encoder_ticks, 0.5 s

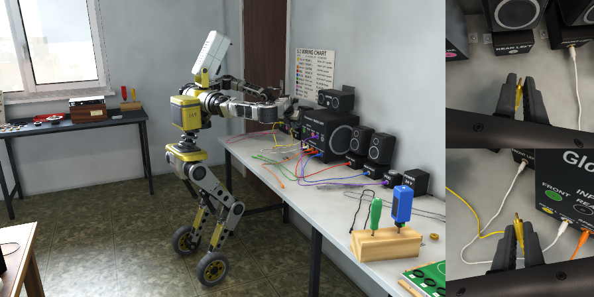R joints 113 85 -112 124 -94 55 11, 437 -297 160, 50 28 -82, 48 -88 0, 11. L joints 99 7 -108 76 -102 50 47, 576 -73 127, 48 -30 -82, -53 -85 0, 11. Torso joints 329. Base. Camera -847 -1713 698, 48 82 -33, 86 -52 -4
3332,3015,774,3455,973,2675,2179,11,3173,2127,824,2915,884,2612,2578,11,329,0,0,2048

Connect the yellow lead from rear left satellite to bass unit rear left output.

3301,2949,661,3492,664,2655,2638,0,3110,2040,778,2820,788,2620,2756,0,330,0,0,2048
